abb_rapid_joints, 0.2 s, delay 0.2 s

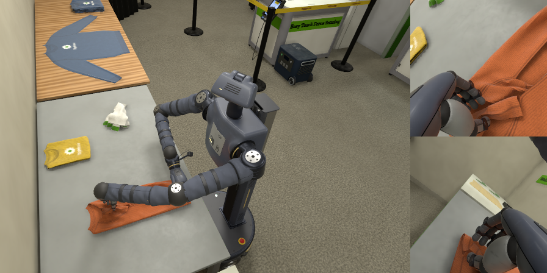R joints 45 43 -85 126 62 -24 -16, 295 54 837, 1 47 -88, 2 88 47, 20, tips 16 29 124, 21 64 125, 4 64 125, -12 64 121, -28 66 109. L joints 80 1 -91 35 109 -72 -72, 634 -4 846, 4 19 -98, 17 97 20, 21, tips 15 -29 125, 21 -64 125, 4 -64 125, -12 -64 122, -28 -67 109. Torso joints 665. Base. Camera 624 785 2026, -35 -63 -69, -91 42 8
T_ROB_R: MoveAbsJ [44.8,42.7,-85.4,125.8,62.1,-23.6,-15.9], vmax, fine, tool0;
T_ROB_R: g_MoveTo 19.8;
T_ROB_R: Set_thumb [15.6,29.0,124.4];
T_ROB_R: Set_index [20.7,63.8,125.2];
T_ROB_R: Set_middle [4.1,64.0,125.0];
T_ROB_R: Set_ring [-12.3,64.5,121.4];
T_ROB_R: Set_little [-27.6,66.3,109.4];
T_ROB_L: MoveAbsJ [79.8,1.2,-90.6,34.9,109.3,-71.7,-71.6], vmax, fine, tool0;
T_ROB_L: g_MoveTo 20.6;
T_ROB_L: Set_thumb [15.0,-28.6,124.6];
T_ROB_L: Set_index [21.0,-64.1,125.3];
T_ROB_L: Set_middle [4.0,-64.2,125.3];
T_ROB_L: Set_ring [-12.3,-64.4,121.6];
T_ROB_L: Set_little [-27.6,-66.6,109.1];
Set_torso [665.4];
Set_base [0.0,0.0,0.0];

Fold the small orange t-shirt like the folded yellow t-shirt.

T_ROB_R: MoveAbsJ [46.8,37.8,-82.4,127.7,54.9,-39.9,-4.5], vmax, fine, tool0;
T_ROB_R: g_MoveTo 35.5;
T_ROB_R: Set_thumb [14.9,22.2,124.3];
T_ROB_R: Set_index [20.7,71.5,125.2];
T_ROB_R: Set_middle [4.1,71.6,125.1];
T_ROB_R: Set_ring [-12.4,71.1,121.4];
T_ROB_R: Set_little [-27.6,72.8,109.4];
T_ROB_L: MoveAbsJ [78.0,4.1,-87.1,36.7,111.8,-70.6,-74.6], vmax, fine, tool0;
T_ROB_L: g_MoveTo 32.8;
T_ROB_L: Set_thumb [15.1,-23.3,124.3];
T_ROB_L: Set_index [20.9,-70.5,125.3];
T_ROB_L: Set_middle [3.9,-70.6,125.4];
T_ROB_L: Set_ring [-12.3,-70.5,121.5];
T_ROB_L: Set_little [-27.5,-71.7,109.1];
